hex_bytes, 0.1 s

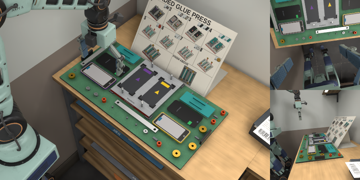R -107 869 806, 0 100 0, 83 0 -56, 138. Base. Camera 1137, 1 78 62, 100 -1 0

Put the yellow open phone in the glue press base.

8028007FF7FF8027FE4A3800800800
